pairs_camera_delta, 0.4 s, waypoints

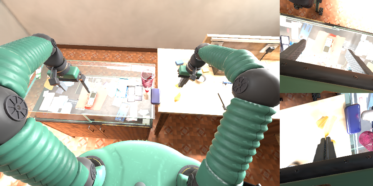R 247 -50 783, -11 49 87, -99 -11 -6, 2. L -309 -20 638, 0 50 86, -100 -7 4, 110. Base. Head 5 60. Camera 1751, 0 -50 -86

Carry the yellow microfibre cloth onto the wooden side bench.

R: position x=+4 y=+3 z=+5 grip=+1 | L: position x=-1 y=+0 z=-1 rotation rx=+0.1 ry=+0.0 rz=+0.0 | base forward=+0 left=+0 turn_left=+0.0
